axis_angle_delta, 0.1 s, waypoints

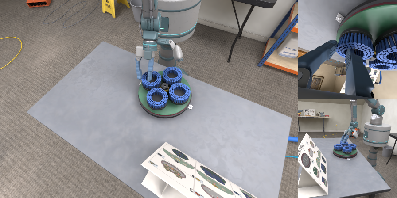R 490 148 91, 52 22 -82, -39 92 -1, 29. Base. Camera 871 437 694, -41 -31 -86, -54 84 -5

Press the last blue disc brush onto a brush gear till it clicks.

rotation: 0.39 -0.58 0.71 1.1; gripper: 0.0
base: 0.0 0.0 0.0
